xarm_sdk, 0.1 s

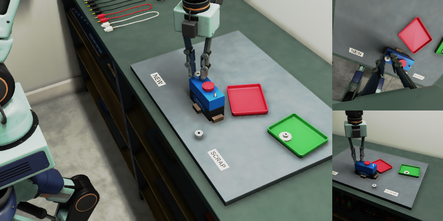R 519 -57 113, 0 0 -100, 58 -81 0, 21. Base. Camera 78 -808 761, 31 68 -67, 88 -47 -7
arm.set_servo_cartesian([519.2, -56.6, 112.6, -179.9, -0.1, 35.5])
arm.set_gripper_position(128)
base.move(0.0, 0.0, 0.0)

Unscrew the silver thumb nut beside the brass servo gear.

arm.set_servo_cartesian([518.7, -57.0, 112.5, -179.9, -0.1, 36.6])
arm.set_gripper_position(101)
base.move(0.1, -0.1, 0.0)
